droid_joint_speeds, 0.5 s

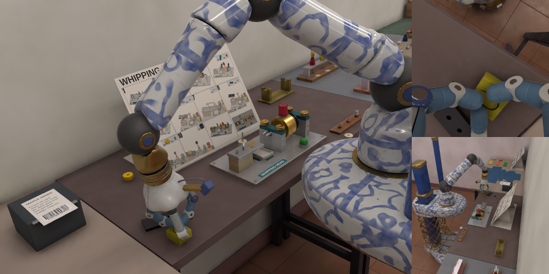R joints -44 48 24 90 -28 61 -10, 316 390 22, 0 -25 -97, 1 97 -25, 10, tips 0 -6 131, 15 7 132, -15 7 132. Torso joints 501. Base. Camera -265 811 581, 67 -59 -45, -69 -71 -9

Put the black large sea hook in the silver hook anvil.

[0.12, -0.21, 0.03, 0.23, 0.03, -0.03, -0.05, 1.00, 0.000, 0.000, 0.000, 0.000, 0.000, 0.000, 0.000, 0.000, 0.000, 0.000, 0.000, 0.000, 0.000]
